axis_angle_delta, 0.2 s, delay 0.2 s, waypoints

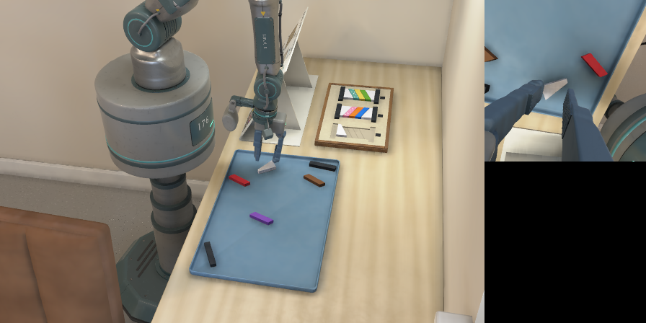R 359 -35 838, -12 -4 -99, -97 -22 12, 37. Base. Camera 958 -1368 1992, -35 70 -63, 91 41 -5

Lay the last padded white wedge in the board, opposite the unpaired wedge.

position: -0.3 -1.0 -0.2; rotation: -0.02 0.00 1.00 16.1; gripper: 3.6
base: 0.0 0.1 0.0
